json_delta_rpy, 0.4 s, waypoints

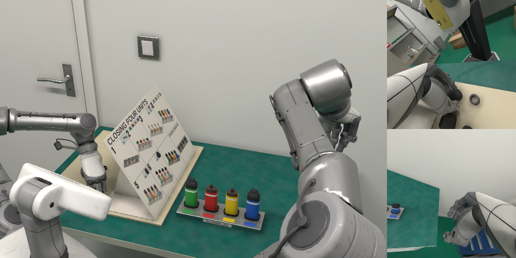R 624 -248 411, 0 0 -100, 100 0 0, 39, tips 14 23 134, 25 78 135, 6 78 135, -11 43 72. L 428 432 26, 0 0 -100, 33 94 0, 25, tips 15 -28 134, 26 -68 136, 7 -70 135, -11 -43 71. Base. Camera -204 -595 959, 64 59 -50, 68 -73 0

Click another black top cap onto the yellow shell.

{"right": {"position": {"x": 0.0, "y": 0.1, "z": 0.0}, "thumb": {"thumb_x": -0.4, "thumb_y": -0.1, "thumb_z": 0.0}, "index": {"index_x": 0.0, "index_y": -0.1, "index_z": 0.0}, "middle": {"middle_x": 0.0, "middle_y": -0.1, "middle_z": 0.0}, "ring": {"ring_x": 0.0, "ring_y": 0.0, "ring_z": 0.1}}, "left": {"position": {"x": 0.9, "y": 0.7, "z": 1.2}, "rotation": {"roll": 0.0, "pitch": -0.1, "yaw": 0.0}, "grip": 0.08, "thumb": {"thumb_x": 0.9, "thumb_y": -11.5, "thumb_z": -2.7}, "index": {"index_x": -1.5, "index_y": 9.1, "index_z": -1.8}, "middle": {"middle_x": 0.0, "middle_y": 6.1, "middle_z": -1.6}, "ring": {"ring_x": 0.0, "ring_y": 0.0, "ring_z": -1.0}}, "base": {"forward": 0.2, "left": -0.1, "turn_left": 0.0}}
